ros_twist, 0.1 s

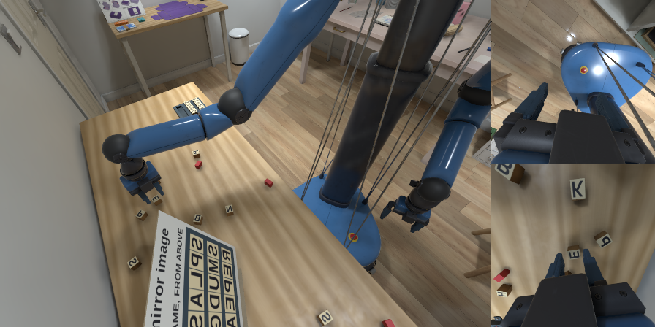R 520 -570 831, 0 1 -100, 93 -37 -1, 38. L 134 211 625, 0 0 -100, -8 -100 0, 94. Base. Camera 703 -89 1448, -54 -33 -77, -46 88 -6

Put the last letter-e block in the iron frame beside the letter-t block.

right_twist: {linear: {x: 0.001, y: -0.001, z: -0.073}, angular: {x: 0.00, y: 0.00, z: 0.00}}
right_gripper: {position: 0.038}
left_twist: {linear: {x: 0.000, y: 0.000, z: 0.000}, angular: {x: 0.00, y: 0.00, z: 0.00}}
left_gripper: {position: 0.094}
cmd_vel: {linear: {x: 0.000, y: 0.000}, angular: {z: 0.00}}
